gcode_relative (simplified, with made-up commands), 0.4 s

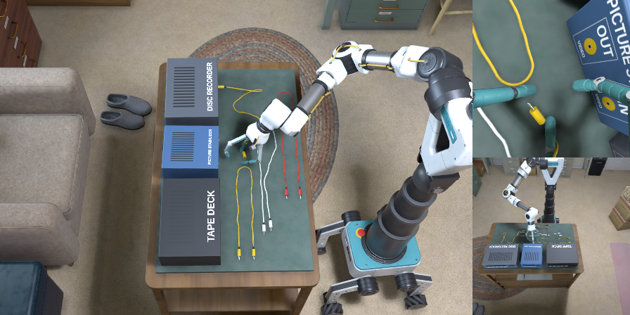R 623 -241 26, 43 2 -90, 50 -84 22, 55, tips 0 -30 195, 35 20 197, -28 15 194. Base. Camera 778 775 1785, -7 -50 -86, -99 11 2

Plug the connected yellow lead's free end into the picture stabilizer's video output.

G91 G1 X0.0 Y0.0 Z0.0 A0.0 B0.0 C0.0 S87.8
M100 (thumb) 0.0 -8.0 1.2
M100 (middle) -9.1 6.8 1.5
